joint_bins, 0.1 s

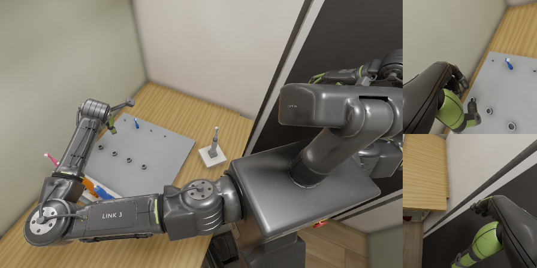R joints 69 105 -29 137 -70 79 -156, 285 -317 350, 1 0 -100, 96 29 0, 96, tips 15 -12 123, 21 106 124, 4 106 125, -13 107 122, -28 104 102. L joints 65 81 -59 106 66 -68 40, 481 439 202, -1 0 -100, -97 -23 1, 14, tips 17 -26 106, 17 -68 108, 6 -43 74, -10 -40 66, -22 -39 59. Torso joints 422. Base. Camera -83 285 848, 54 -22 -81, -31 -95 5

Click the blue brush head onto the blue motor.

128 128 128 128 128 128 128 255 128 128 128 128 128 128 128 128 128 128 128 128 128 128 128 129 105 125 115 109 111 155 39 128 128 128 128 128 128 128 128 128 128 128 128 128 128 128 128 128 128 128
